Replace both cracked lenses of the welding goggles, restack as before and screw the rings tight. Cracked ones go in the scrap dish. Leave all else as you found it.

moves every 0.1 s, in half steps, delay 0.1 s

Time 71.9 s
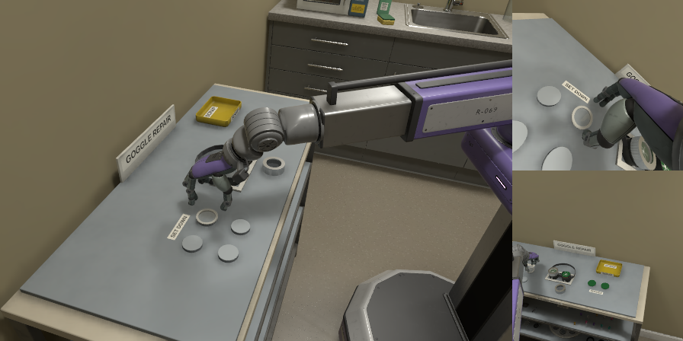C537 R484639411500600500404500529057t515511622i524583623m506584623r491532578l482533570e536586412

R532470605
R534478613
R537488614
R538494616
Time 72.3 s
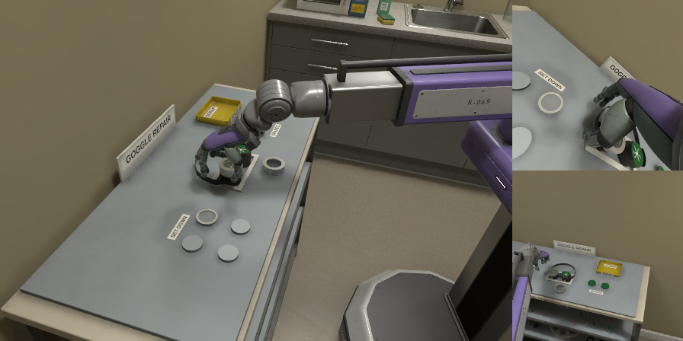C537 R489633430500600499404500529056t515512622i524583623m506584623r491532578l482533570e542582427

R537496614
R534498609
R529498595
R525500577
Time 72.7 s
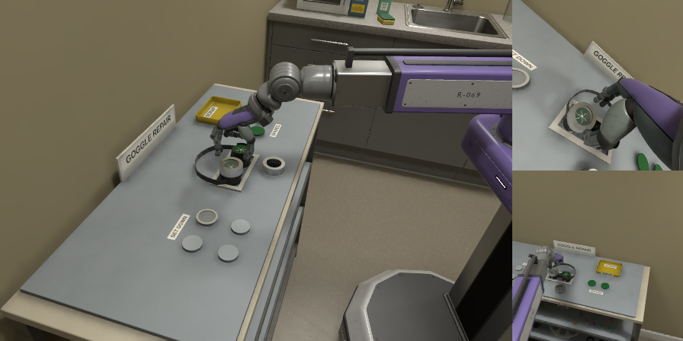C537 R496633451500600499404500529056t515512622i524583623m506584623r491532578l482533570e549581445

R518498556
R513498538
R509498525
R506500515
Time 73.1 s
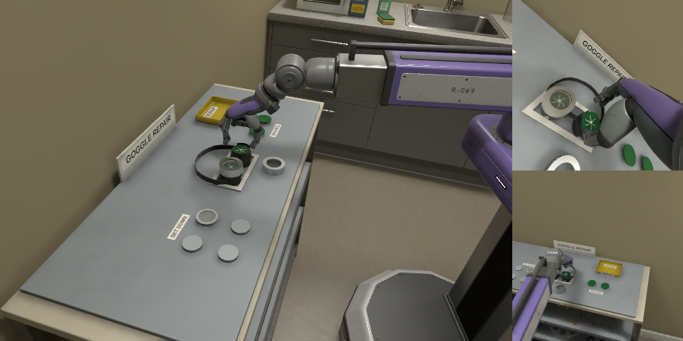C537 R499633463500600499404500529056t515512622i524583623m506584623r491532578l482533570e552581455

R505500509
hold
hold
hold
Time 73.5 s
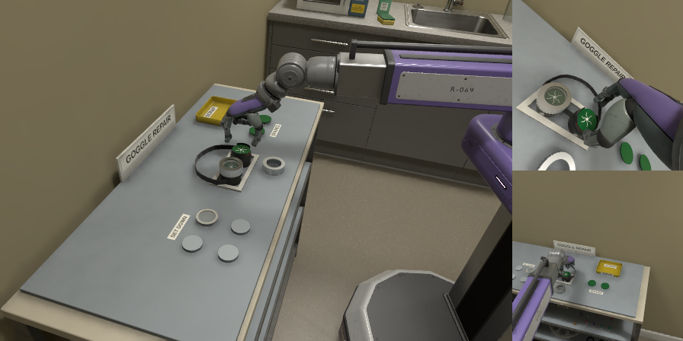C537 R500633465500600500404500529056t515512622i524583623m506584623r491532578l482533570e553581456

R500498500
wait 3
R503506501
R503516501501500502500
R503530501
R503536501502500504500
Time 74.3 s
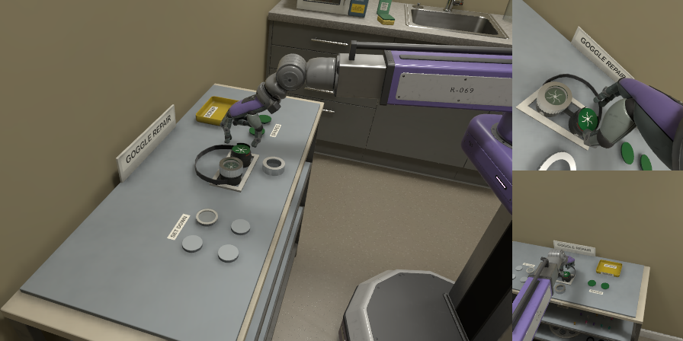C537 R500634465500600500404500529056t515512622i524583623m506584623r491532578l482533570e553582456

R503532501
R503522501
hold
hold
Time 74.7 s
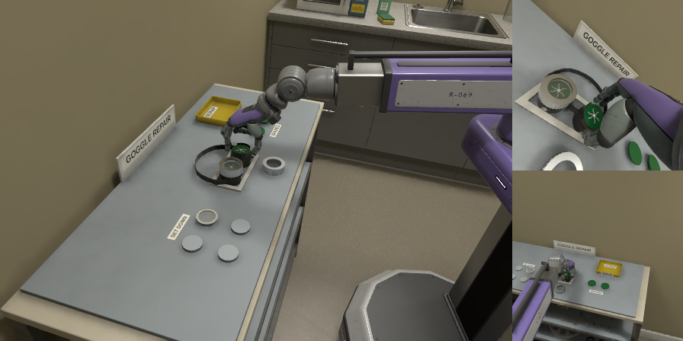C537 R500640465498600501404498529056t515512622i524583623m506584623r491532578l482533570e554587456

hold
Rt500503500i500499500m500496500
Rt500507500i500496500m500493500
Rt500510500i500492500
Ri500491500m500494500
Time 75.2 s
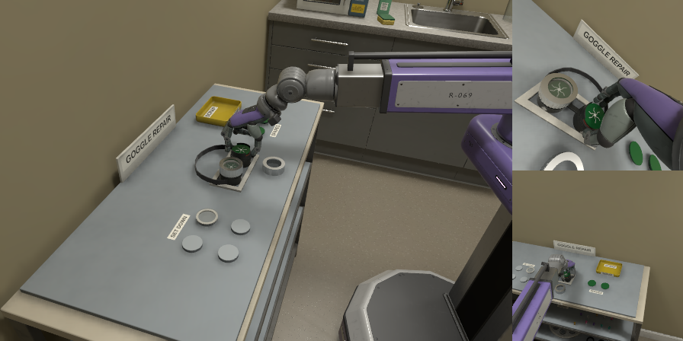C537 R500641465498600501404498529052t515514622i524582623m506580623r491532578l482533570e554588456

Rt500497500i500501500m500499500
Rt500501499i500504500m500497499r500499498l501499499
Rt501503499m500497499r501499496l501499496
Rt500505499i499500500m500495499
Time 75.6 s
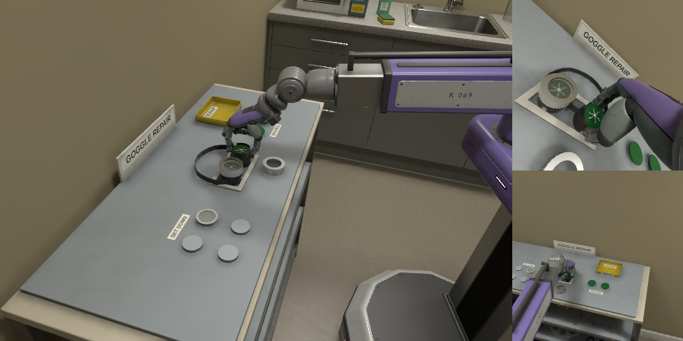C537 R500640465498600501404498529048t515515622i524579623m506577623r491532578l482532570e554588456

Rr500499496l502499496
Rr500499496l501499496
Rr500499496
Rr500499496l501500497
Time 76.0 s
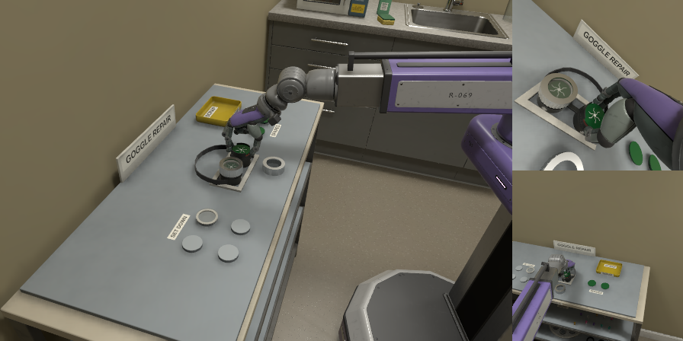C537 R500640465498600501404498529046t515517622i523579623m506577623r492530573l483531564e554588456

Rr500499496
R501494502r500499496
R501490502
R501486502
R502482499499500498500
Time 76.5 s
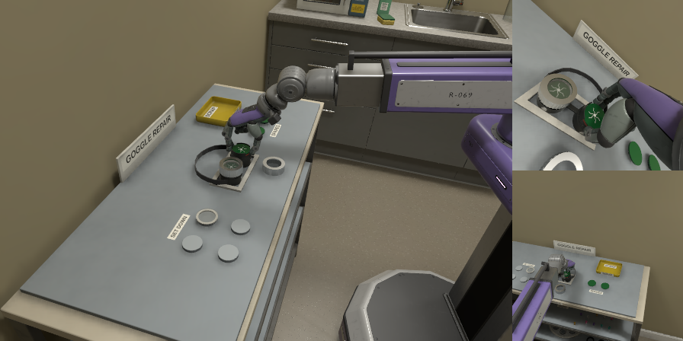C537 R500640465498600501404498529046t515517622i523579623m506576623r492529569l483531561e554587456

R501476502498500496500
R497468508
R493466522
R487474540500502500500
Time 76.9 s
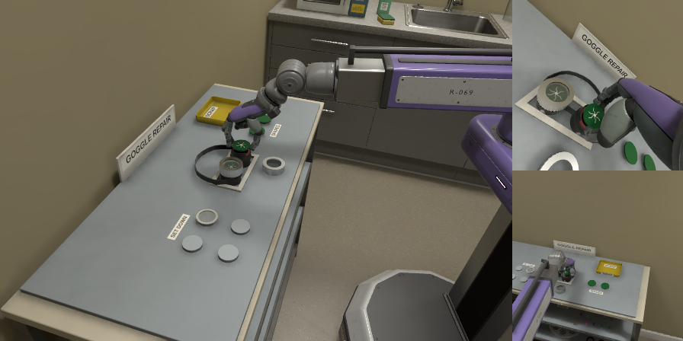C537 R500636465500600500404500529046t515517622i523579623m506576623r492529569l483531561e553584456

R478486561500504500500
R469496584500506500500
R464500600500508500500
R461504611500508500500
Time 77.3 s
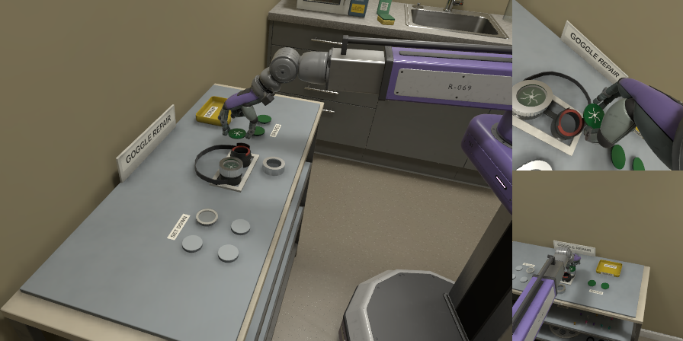C537 R496633475500600500405500531046t515517622i523579623m506576623r492529569l483531561e548581464

R460510613500508500500
R460514613501508502500
R460516613503510501500
R462514608503508501500
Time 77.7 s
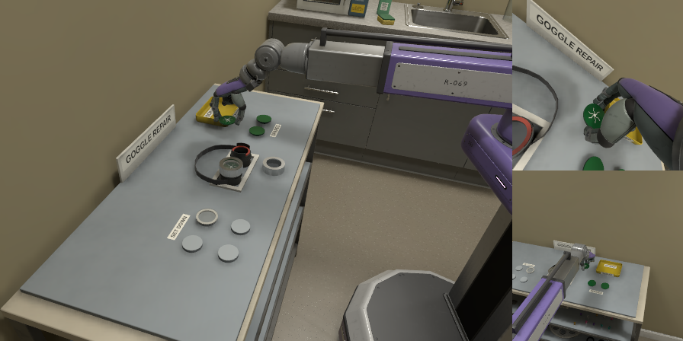C537 R489634496500600499407501536046t515517622i523579623m506576623r492529569l483531561e539582482

R463514603500508500500
R470512586500506500500
R478508566501506502500
R486504546
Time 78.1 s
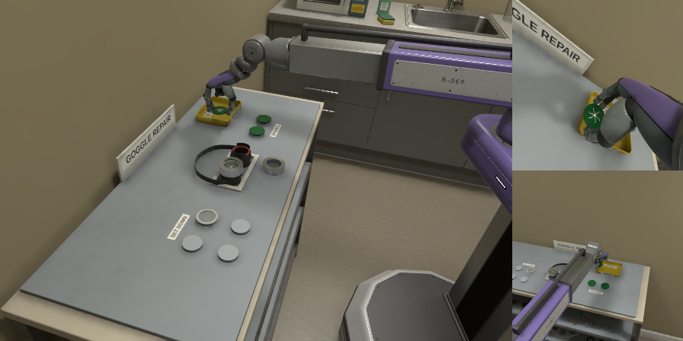C537 R481638515501600499409501540046t515517622i523579623m506576623r492529569l483531561e531585497

R492502531
R494500519
R498500510500502500500
R499498503
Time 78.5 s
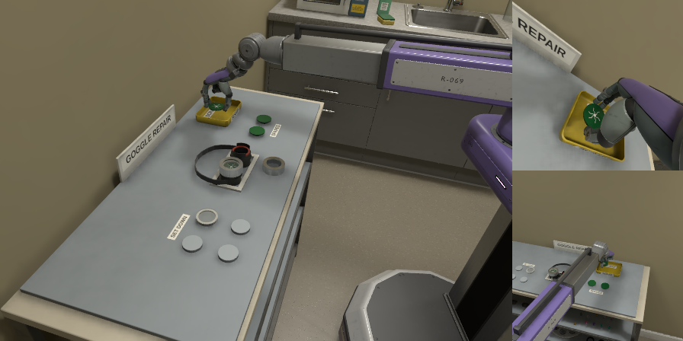C537 R479639522500600500409500542046t515517622i523579623m506576623r492529569l483531561e528586503

hold
hold
hold
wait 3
R502506499
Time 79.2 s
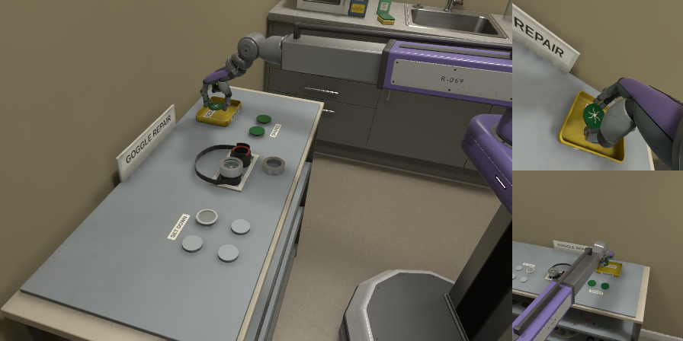C537 R479639523500600500409500542046t515517622i523579623m506576623r492529569l483531561e528586504

R503516496
R503532496
R503538496
R502534499
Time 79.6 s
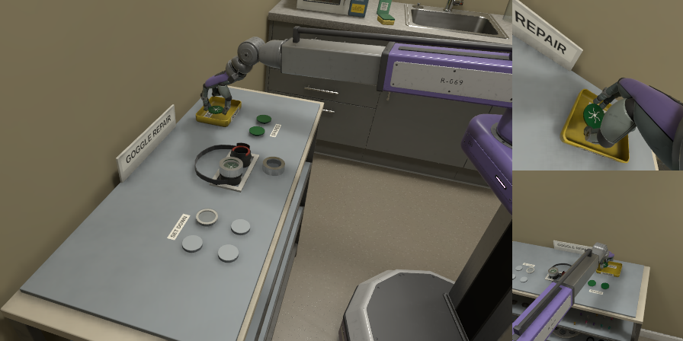C537 R479643522500600500409500542046t515517622i523579623m506576623r492529569l483531561e528589503

R502522499t500503500i500499500
Rt500501500m500499500r500500499
Rt500499500i500501500m500501500r500500501l500500501
Rr499500500l499500500
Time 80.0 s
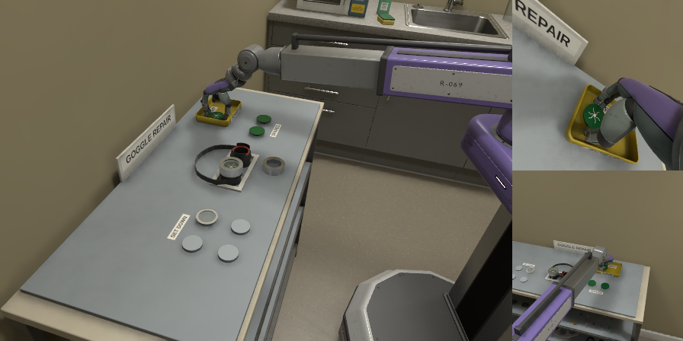C537 R479647522500600500409500542046t515516622i523578623m506576623r492529569l483531561e528593503

Rt500499500i500502500m500501500r500500499l500500499
Rm500501500r500500499l501500500
Ri500499500l501500500
hold
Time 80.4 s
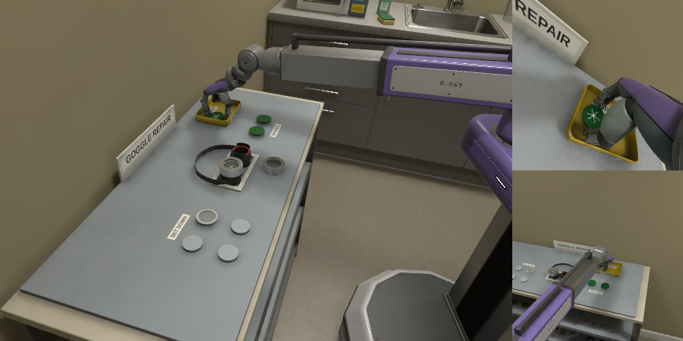C537 R479647522500600500409500542049t515515622i523580623m506578623r492529569l483531561e528593503

Ri500498500
R500488500i500497500
R502478499
R504462498t500499500i501500500m500502500r500501503l500500502
R509454495500498500500t500501500l500501506
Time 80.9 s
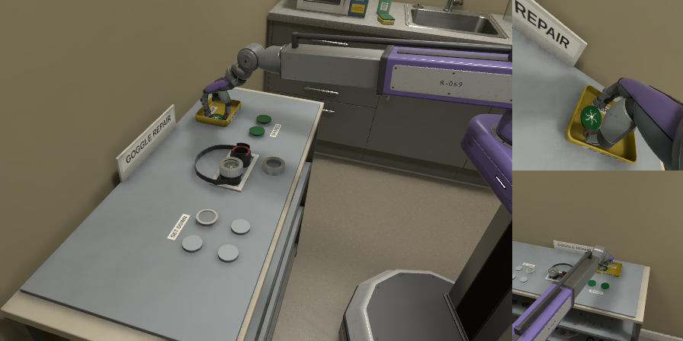C537 R479645522500600500409500542047t515515622i523577623m506578623r492529569l483530561e528592503

R523460488500496500500t500497500i500505500m500505500r500500504l500501505
R543476475500494500500i500505500r499500504
R568492462500492500500t500497500i500505500r499501503l500501502
R587498450500490500500r500501503l500501502
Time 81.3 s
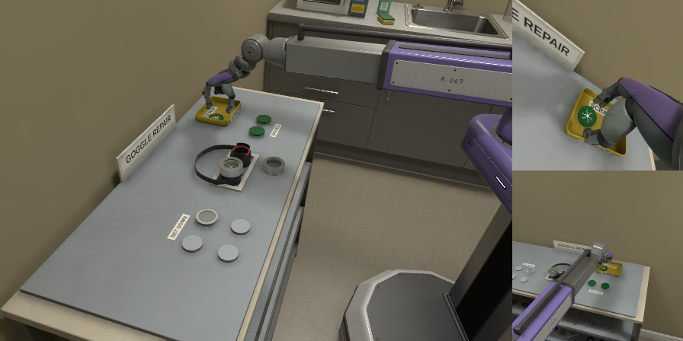C537 R482639520500600500409500541053t515513622i524581623m506582623r492529574l483531565e532586501

R599500444500488500500r500501502l500501502
R602500440500488500500r500501502l500501502
R588500447500488500500l500500504
R571502458499490498500
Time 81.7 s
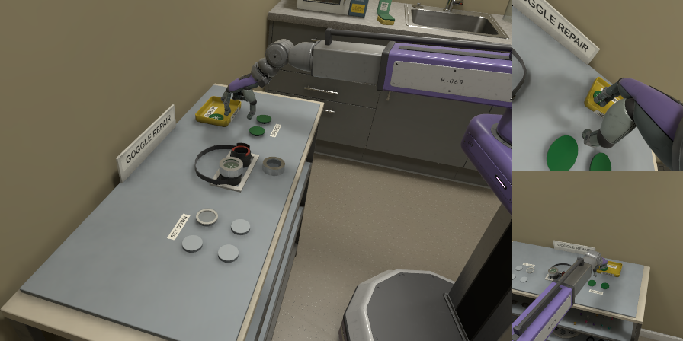C537 R499639510500600500406500534056t515512622i524583623m506583623r491531577l482532568e549586493

R549502472l500500502
R534500482499496498500
R519498490
R512498494
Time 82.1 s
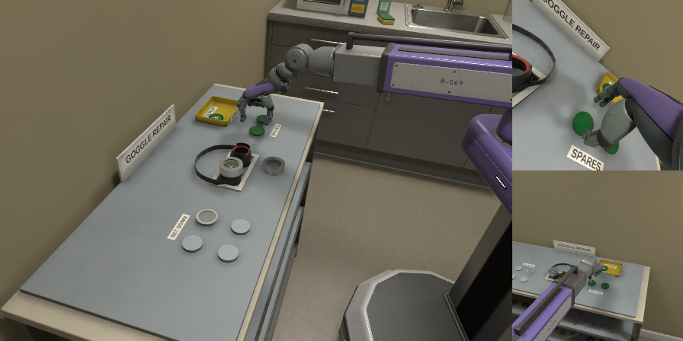C537 R510639504500600500404500530056t515512622i524583623m506583623r491531579l482532570e560586488

hold
hold
hold
hold
hold
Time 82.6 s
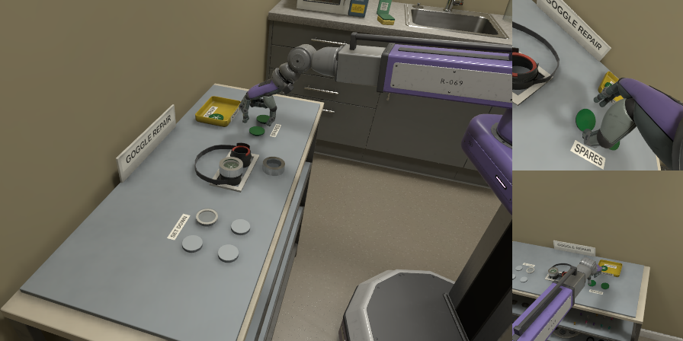C537 R511639503500600500404500529056t515512622i524583623m506583623r491531579l482532570e561586487

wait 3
R500508500
R502518499
R502532499
R502538499
R501536502498500501500
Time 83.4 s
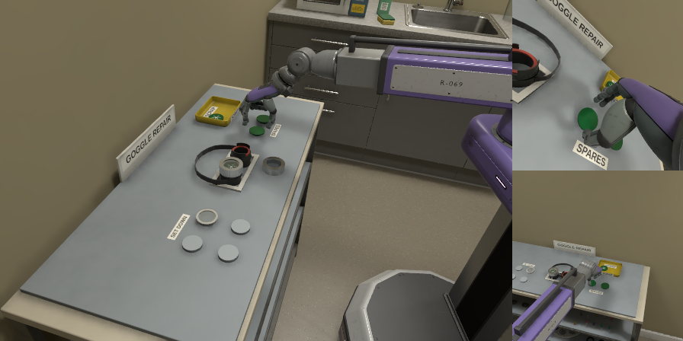C537 R511642503500600500404500529056t515512622i524583623m506583623r491531579l482532570e561589487

R501524502
hold
hold
hold
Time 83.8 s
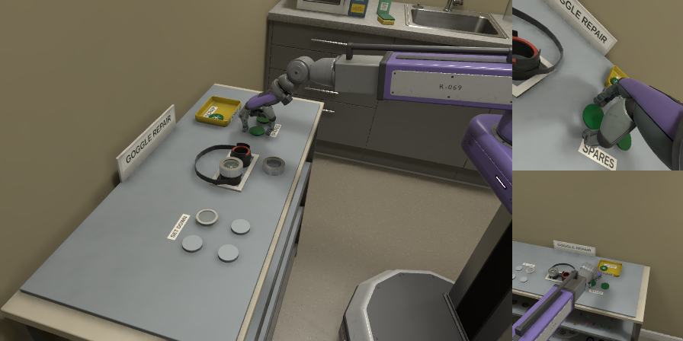C537 R511648503500600499404500529056t515512622i524583623m506583623r491531579l482532570e561593488

Rt500503500m500496500
Rt500507500i500497500m500493500
Rt500510500i500493500
Ri500492500m500495500
Rt500495500i500493500m500499500
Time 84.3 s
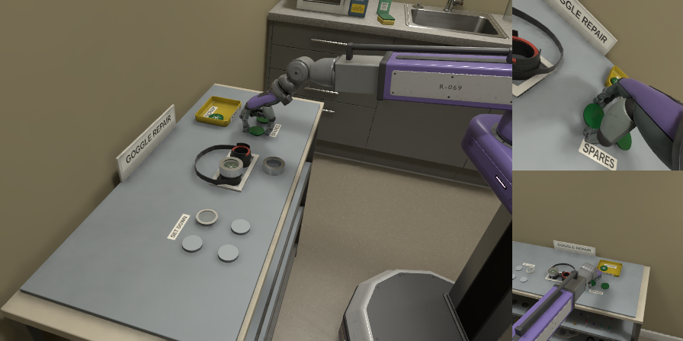C537 R511648503500600499404500529047t515517622i524581623m506578623r491531579l482532570e561593488

Rt500495500i500506500
Rt501502499i500505500m500497499r500499497l500500499
Rt501509499i500500499m500492499r500499496l501499497
Rm500493499r500499496l501499496
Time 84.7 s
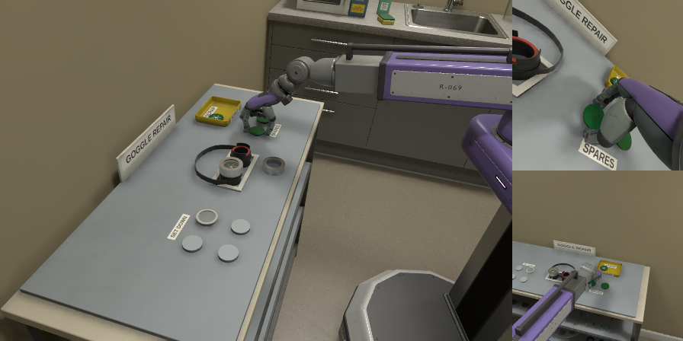C537 R511648503500600499404500529049t515515622i524581624m506577623r491531578l482532570e561593488

Rt500507499r500499496l501499496
Rr500499496l501499496
Rr500499496l501500497
Rt499506499r500499496l501500497
R502498499
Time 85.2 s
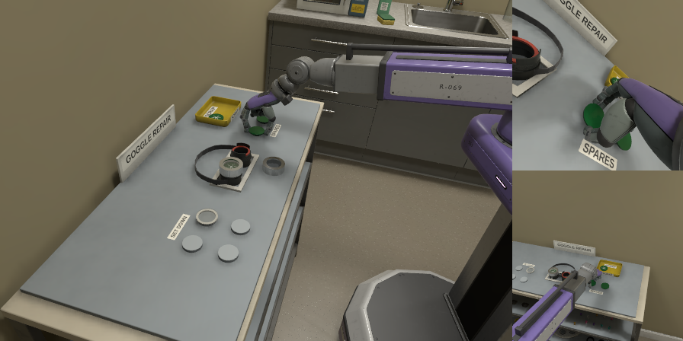C537 R511648503500600499404500529044t516517622i524577623m506576623r492530572l483531563e561593488

R502492499r500500496
R501480497
R498464492
R494450480
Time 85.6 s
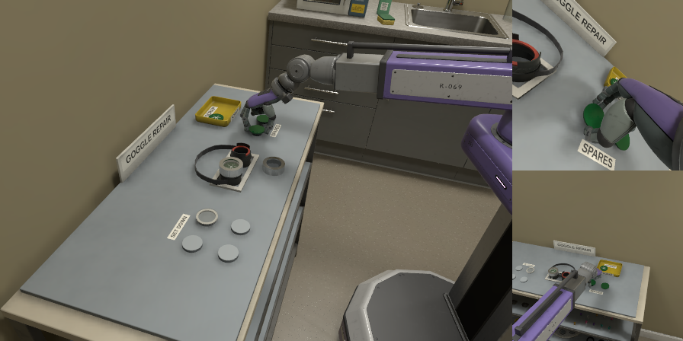C537 R511646503500600499404500529044t515517622i524577623m506576623r492529570l483531561e561592488

R488448456
R481452433
R473460410
R470468399
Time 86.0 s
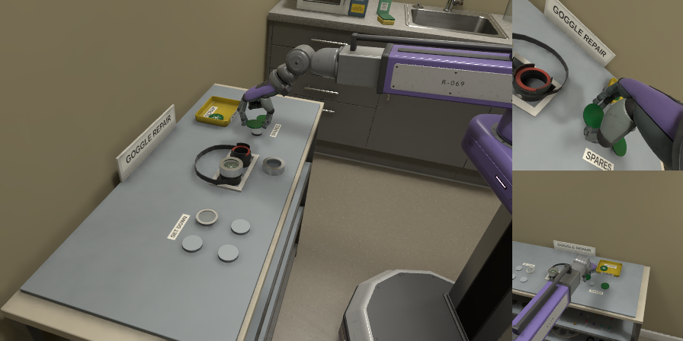C537 R509637494500600500404500529044t515517622i524577623m506576623r492529569l483531561e560585481

R468478392
R470484396
R477492413
R484496434
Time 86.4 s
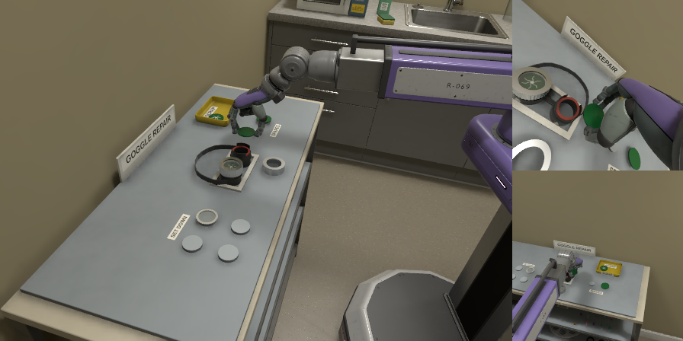C537 R503633474500600500404500529044t515517622i524577623m506576623r492529569l483531561e555581465

R488500456
R491500471
R495500482
R499498489
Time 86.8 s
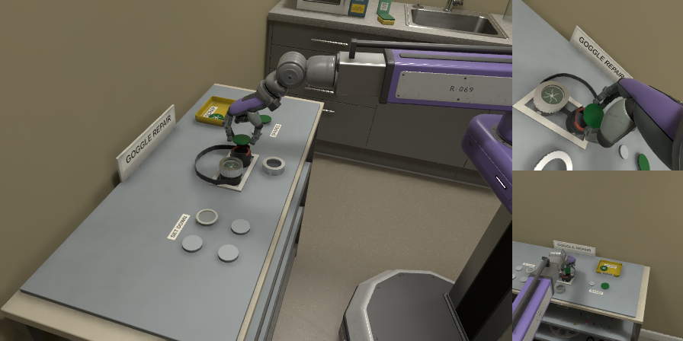C537 R500633466500600500404500529044t515517622i524577623m506576623r492529569l483531561e553581457

R500498496
hold
hold
hold
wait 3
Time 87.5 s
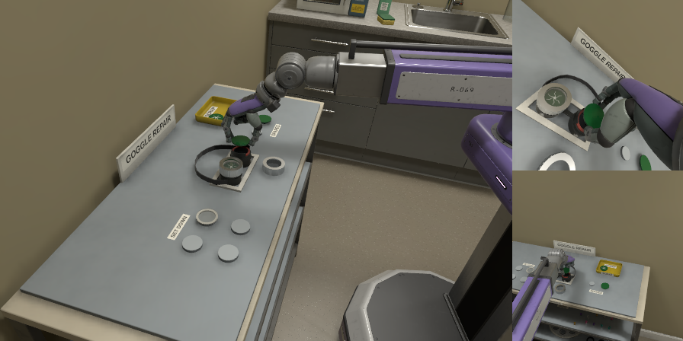C537 R500633465500600499404500529044t515517622i524577623m506576623r492529569l483531561e552581456

R501500502
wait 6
R503506501496500502500
R504514503493500504500
R505520502489500506500
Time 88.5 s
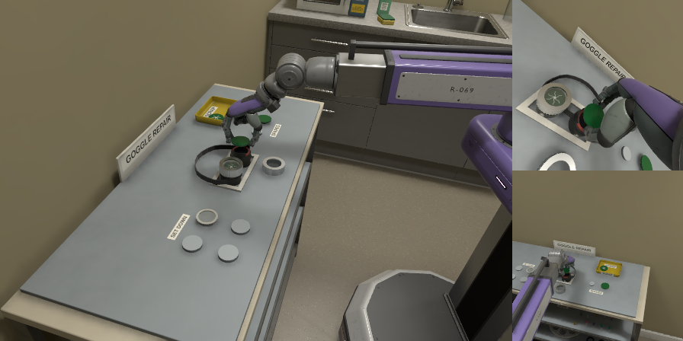C537 R500634465500600498404500529044t515517622i524577623m506576623r492529569l483531561e552581456

R504518503489500506500
R504512503489500506500
R502510504490500503500
R504506503
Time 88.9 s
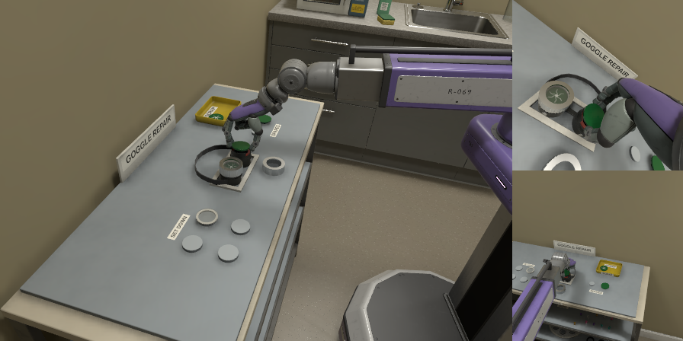C537 R500637465496600492404499529044t515517622i524577623m506576623r492529569l483531561e554585459

R503506501
hold
R501500502
R502498504
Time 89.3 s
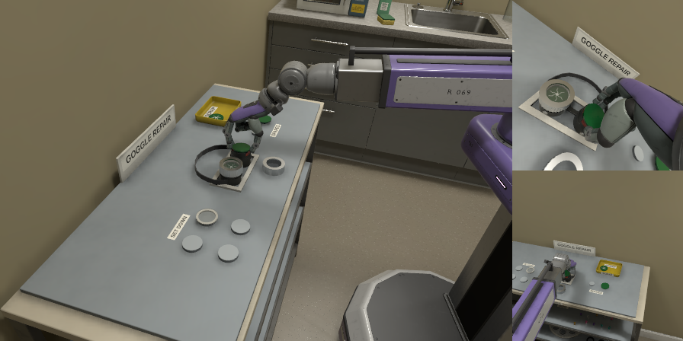C537 R500638465496599490404499529044t515517622i524577623m506576623r492529569l483531561e555586460

hold
R502500504503500501500
R501502502506500499500
R500502500508500498500
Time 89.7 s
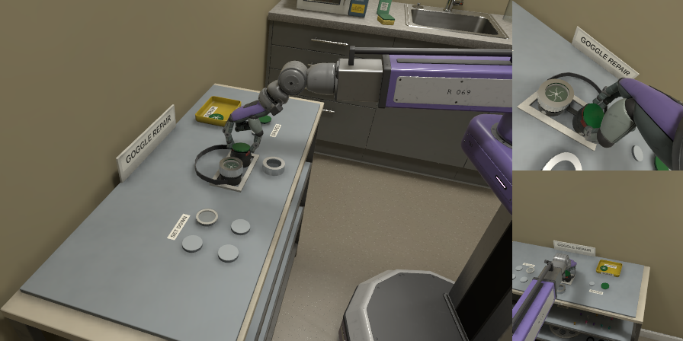C537 R500638465496599491404499529044t515517622i524577623m506576623r492529569l483531561e555586460

R501502497512500496500
R501504497513500495500
R501506497513500495500
R502506499510500497500
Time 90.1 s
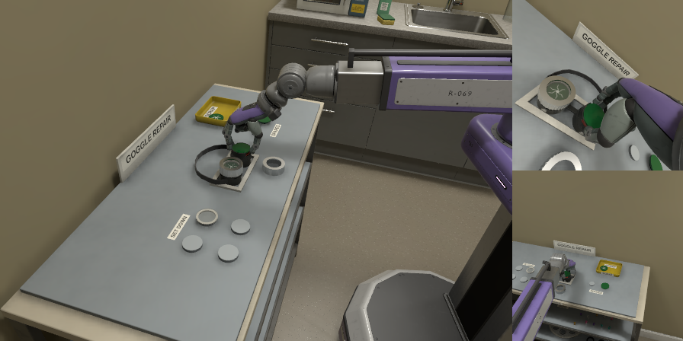C537 R500639465499600498404499529044t515517622i524577623m506576623r492529569l483531561e554587458

R502504499t500504500m500495499
Rt500501500m500498500r500500499
Rt500499500m500501500r500500501
Ri500501500r499500500
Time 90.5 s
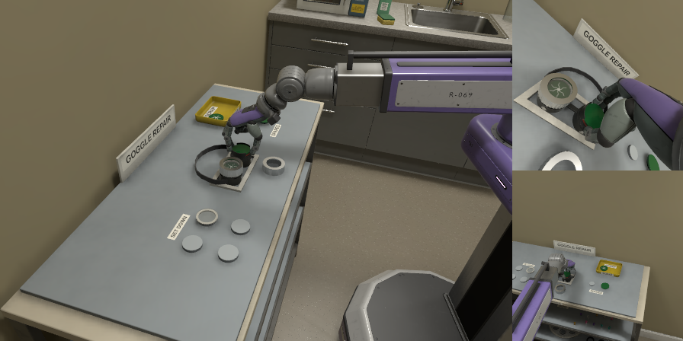C537 R500640465500600501404499529045t515517622i524577623m506576624r492529570l483531561e553587456

Rt500499500i500502500m500501500r500500499
R501500502t500499500m500501500r500500499
Rt500497500i500504500m500503500
Rt500497500m500504500
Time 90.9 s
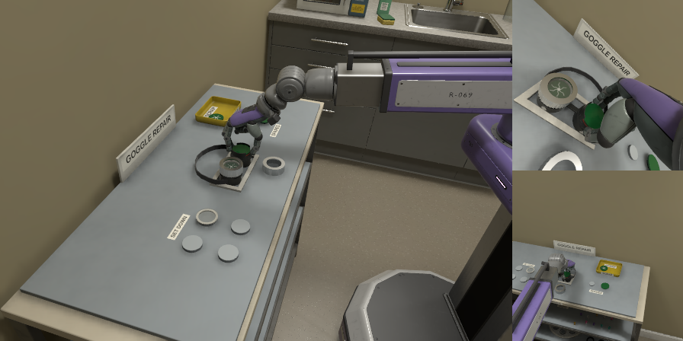C537 R500640465500600501404499529048t515515622i524579623m506578624r492529570l483531561e553587456

Rt500498500r500500499
Rm500503499r500501503l500500504
Rl500500505
Rm500501500r499502504l499501508
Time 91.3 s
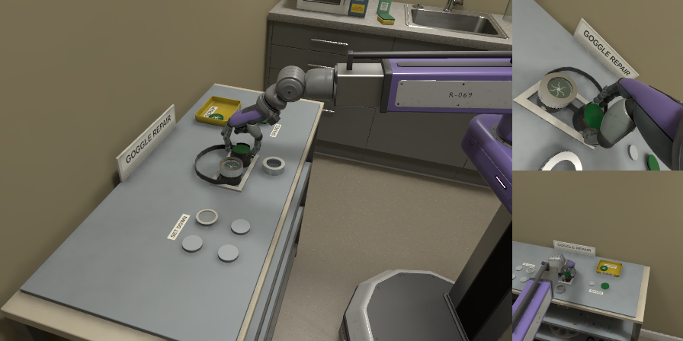C537 R500640465500600501404499529054t515513622i524582623m506582623r492530572l483531563e553587456

Rr499501503
Rm500499500r500501503l499502504
Rr500500502l500501502
Rl500501502
R502494499r500500501
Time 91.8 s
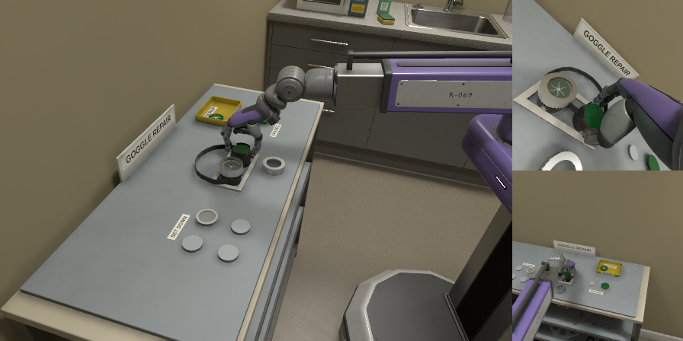C537 R500640465500600501404499529054t515513622i524582623m506582623r491531577l482532569e553587456

R502486499497500499500
R501474497t500499500i500501500m500501500
R498460492
R493460474
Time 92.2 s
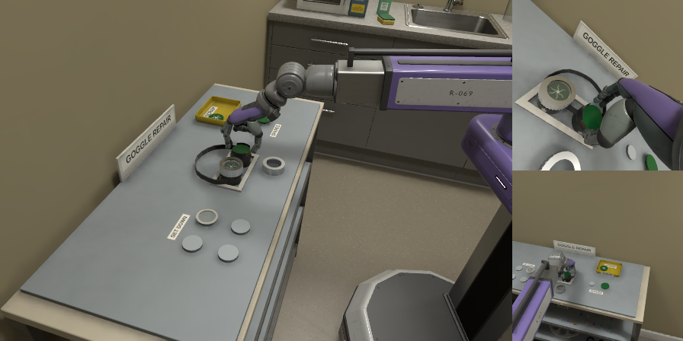C537 R500637465500600500404500529055t515512622i524582623m506582623r491532578l482532570e553586456

R487470453
R479486430
R472494408
R469498397
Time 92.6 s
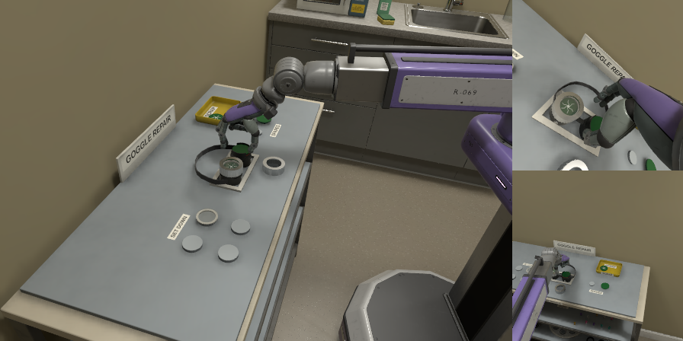C537 R497633455500600500404500529055t515512622i524583623m506583623r491532578l482532570e551581450

R467498389
R467502386
R467508386
R467514389
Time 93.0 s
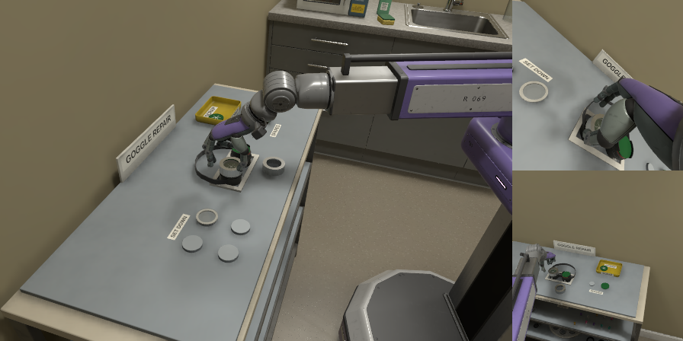C537 R491633434500600501404500529055t515512622i524583623m506583623r491532578l482532570e544581433

R468522395
R472524408
R479520425
R486514447
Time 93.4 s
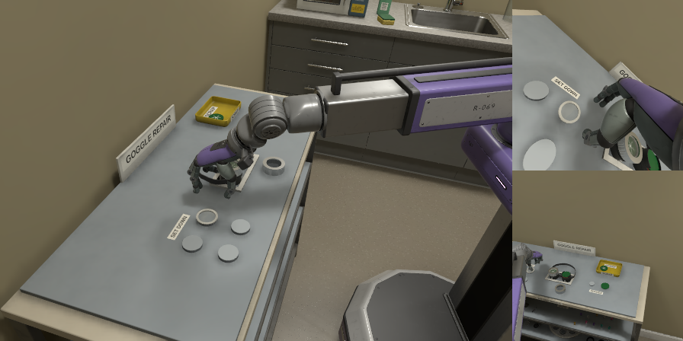C537 R485637415500600501404500529055t515512622i524583623m506583623r491532578l482532570e538584416

R490508464
R496506479
R498502488
hold
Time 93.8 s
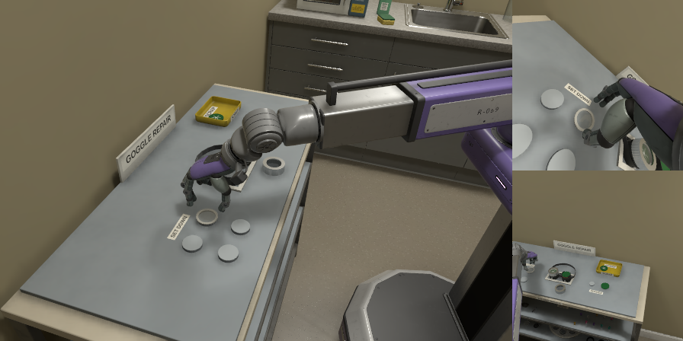C537 R483639408500600500404500529055t515512622i524583623m506583623r491532578l482532570e535586409

hold
R501498502
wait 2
R503508501
R503518501
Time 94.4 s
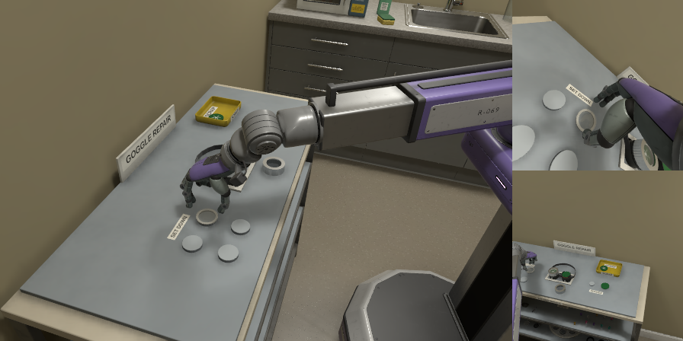C537 R483640407500600500404500529055t515512622i524583623m506583623r491532578l482532570e535587408

R501532502
R501538502
R502534504
R502522504
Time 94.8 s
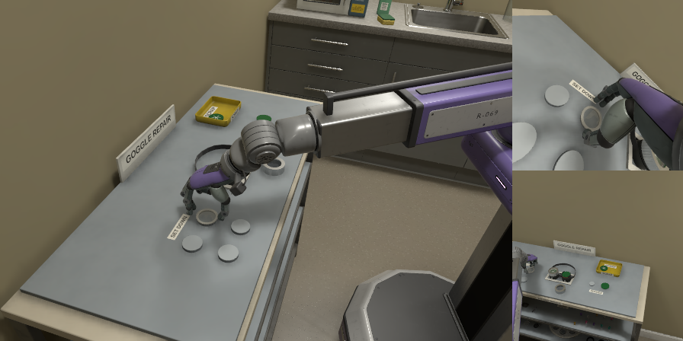C537 R483646407500600500404500529055t515512622i524583623m506583623r491532578l482532570e535591408

R501508502
hold
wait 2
Rt500503500i500495500m500497500
Rt500507500i500493500m500493500
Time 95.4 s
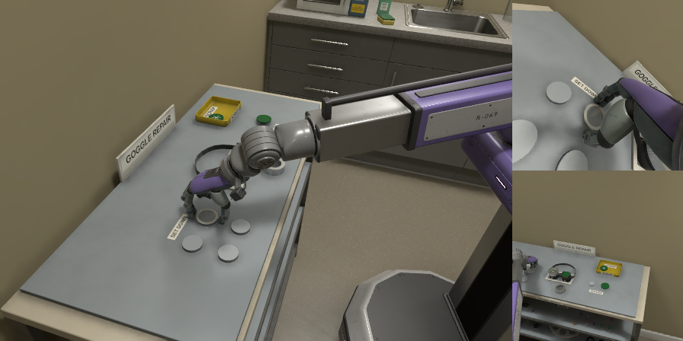C537 R483648407500600500404500529055t515512622i524583623m506583623r491532578l482532570e535594408

Rt500510500m500495500
Ri500495500m500495500
Rt500503500i500496500m500495500
Rt501501499i499498500m500497499r500499499l501500500
